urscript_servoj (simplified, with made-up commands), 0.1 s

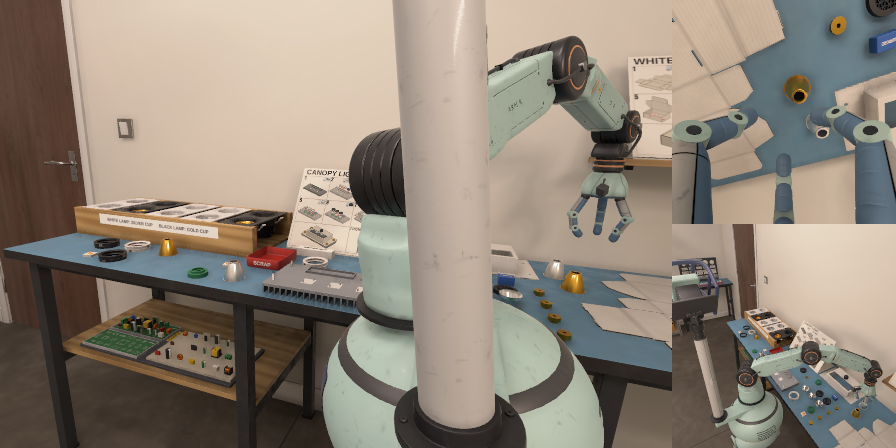R joints 125 63 49 6 70 -77, -418 -566 960, -3 -2 -100, 64 -76 0, 61, tips 0 -39 147, 33 19 147, -34 19 147. Torso joints 273. Base. Camera -84 445 1150, 32 -92 -22, -94 -33 3
servoj([2.1835, 1.1002, 0.8631, 0.1130, 1.2279, -1.3519])
rq_move(145)
set_thumb([0.000, -0.039, 0.147])
set_index([0.033, 0.019, 0.147])
set_middle([-0.034, 0.019, 0.147])
set_torso([0.273])
set_base([0.000, 0.000, 0.0000])

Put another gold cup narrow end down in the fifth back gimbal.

servoj([2.1800, 1.1138, 0.8570, 0.1144, 1.2206, -1.3672])
rq_move(144)
set_index([0.034, 0.020, 0.147])
